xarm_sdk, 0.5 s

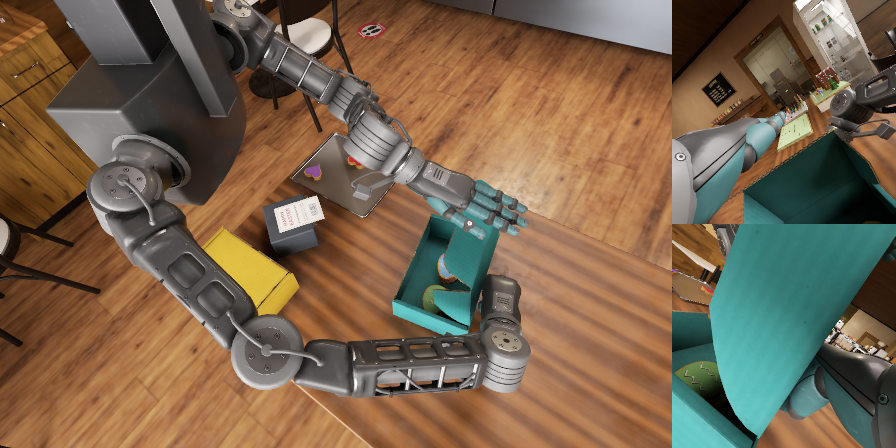R 641 -189 53, 6 35 -93, 14 92 36, 0, tips 14 41 123, 22 51 125, 4 50 125, -12 51 122. L 562 -148 241, 34 -10 -93, -90 26 -36, 27, tips 55 -104 74, 27 -142 99, 4 -150 107, -17 -145 98. Base. Camera 497 -547 839, -22 53 -82, 97 18 -14
right.set_servo_cartesian([640.7, -188.9, 53.4, 159.1, 0.4, 171.5])
right.set_gripper_position(0)
right.move_thumb(14.2, 41.5, 122.7)
right.move_index(21.8, 50.8, 125.3)
right.move_middle(4.4, 49.6, 124.6)
right.move_ring(-12.5, 51.1, 122.0)
left.set_servo_cartesian([562.4, -147.9, 241.3, -159.1, 0.0, -106.1])
left.set_gripper_position(242)
left.move_thumb(55.1, -103.7, 74.3)
left.move_index(27.1, -142.2, 98.8)
left.move_middle(4.0, -149.7, 106.6)
left.move_ring(-17.2, -144.7, 97.9)
base.move(0.0, 0.0, 0.0)

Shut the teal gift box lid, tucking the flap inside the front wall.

right.set_servo_cartesian([640.8, -189.1, 53.1, 159.1, 0.4, 171.5])
right.move_thumb(14.8, 43.2, 122.8)
right.move_index(21.6, 48.6, 124.6)
right.move_middle(4.5, 48.8, 124.3)
left.set_servo_cartesian([618.4, -161.0, 275.5, -179.2, -0.4, -106.1])
left.set_gripper_position(235)
left.move_thumb(55.8, -103.3, 74.4)
left.move_index(27.2, -143.7, 96.2)
left.move_middle(4.0, -153.4, 101.9)
left.move_ring(-17.2, -144.4, 98.3)
